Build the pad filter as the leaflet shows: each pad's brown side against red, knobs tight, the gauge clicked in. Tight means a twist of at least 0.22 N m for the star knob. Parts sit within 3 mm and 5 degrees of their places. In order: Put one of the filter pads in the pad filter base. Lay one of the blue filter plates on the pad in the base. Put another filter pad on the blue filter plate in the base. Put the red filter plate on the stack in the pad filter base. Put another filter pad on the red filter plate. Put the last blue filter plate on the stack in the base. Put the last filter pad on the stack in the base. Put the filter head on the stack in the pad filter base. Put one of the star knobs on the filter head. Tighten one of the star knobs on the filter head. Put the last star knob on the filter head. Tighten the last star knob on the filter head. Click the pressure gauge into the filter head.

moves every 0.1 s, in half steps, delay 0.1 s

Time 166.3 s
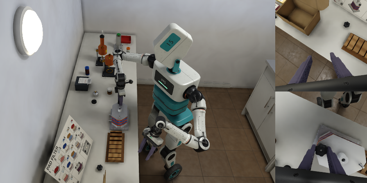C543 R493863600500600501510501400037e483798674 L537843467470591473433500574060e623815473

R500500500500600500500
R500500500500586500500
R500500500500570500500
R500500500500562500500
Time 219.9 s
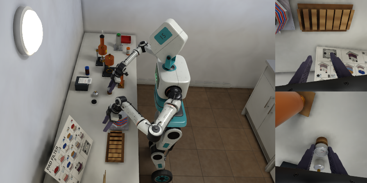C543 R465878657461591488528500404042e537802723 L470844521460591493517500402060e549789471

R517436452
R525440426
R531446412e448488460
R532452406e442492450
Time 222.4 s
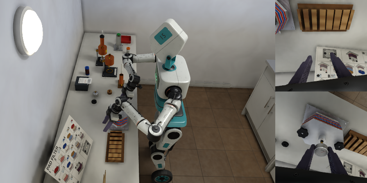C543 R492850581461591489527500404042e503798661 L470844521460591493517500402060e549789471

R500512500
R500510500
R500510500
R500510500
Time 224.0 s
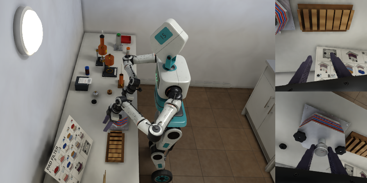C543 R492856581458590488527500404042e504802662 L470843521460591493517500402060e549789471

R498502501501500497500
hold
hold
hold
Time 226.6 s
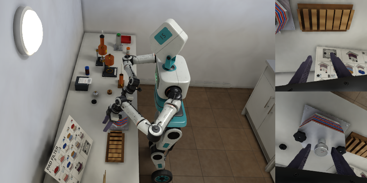C543 R492856581461591489527500404067e504802662 L470844521460591493517500402060e549789471

R512468505500500500513
R519450514
R522442527e495464516
R520442544e496442530
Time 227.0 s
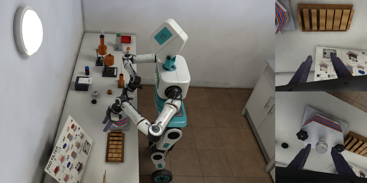C543 R495848583461591488527500404067e503797664 L470844521460591493517500402060e549789471

R518448561e500448553
R516452569e506450561
R513454568e512444567
R512462558
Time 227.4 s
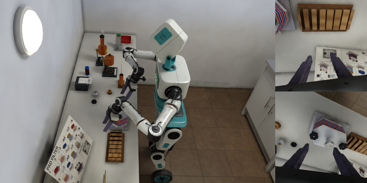C543 R499835598460591488527500404080e504784677 L470844521460591493517500402060e549790471

R507472542
R505484525
hold
hold
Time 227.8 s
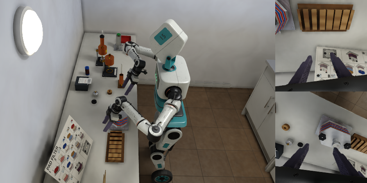C543 R500831604461591488527500404080e506782683 L470844521460591493517500402060e549790471

hold
R498500501
hold
hold
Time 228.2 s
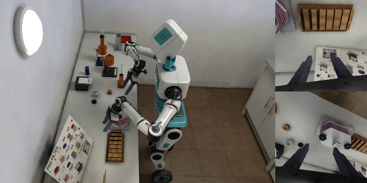C543 R500831604461591489527500404080e506782683 L470844521460591493517500402060e549790471

hold
hold
hold
hold
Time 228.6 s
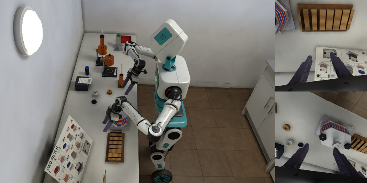C543 R500831604461591489527500404080e506782683 L470844521460591493517500402060e549790471

hold
hold
hold
hold
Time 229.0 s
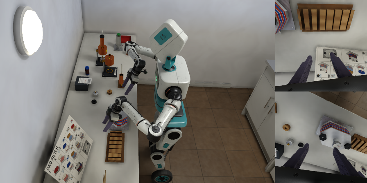C543 R500831604461591489527500404080e506782683 L470844521460591493517500402060e549790471

done
